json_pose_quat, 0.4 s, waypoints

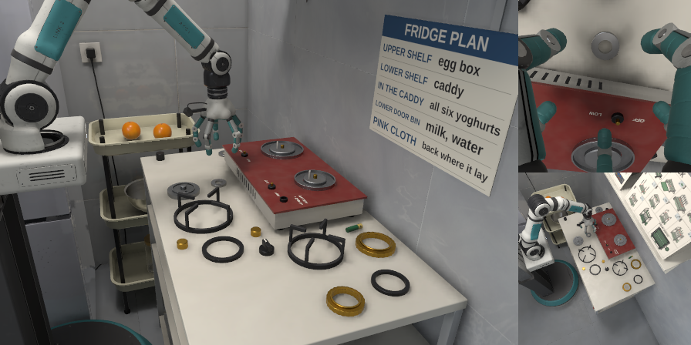R 549 116 142, 1 0 -100, 67 75 1, 114, tips 0 -66 147, 61 -20 147, 38 52 147, -38 52 147, -61 -20 147. Base. Camera 242 -1101 626, 31 85 -42, 94 -33 2
{"arm": {"position": [0.549, 0.116, 0.142], "rotation": [0.007, 0.357, 0.934, 0.002], "gripper": 0.114, "thumb": [0.000, -0.066, 0.147], "index": [0.061, -0.020, 0.147], "middle": [0.038, 0.052, 0.147], "ring": [-0.038, 0.052, 0.147], "little": [-0.061, -0.020, 0.147]}, "base": [0.000, 0.000, 0.000]}

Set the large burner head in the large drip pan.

{"arm": {"position": [0.458, 0.097, 0.116], "rotation": [0.003, 0.357, 0.934, 0.000], "gripper": 0.106, "thumb": [0.000, -0.062, 0.147], "index": [0.056, -0.018, 0.147], "middle": [0.034, 0.048, 0.147], "ring": [-0.034, 0.047, 0.147], "little": [-0.056, -0.018, 0.147]}}
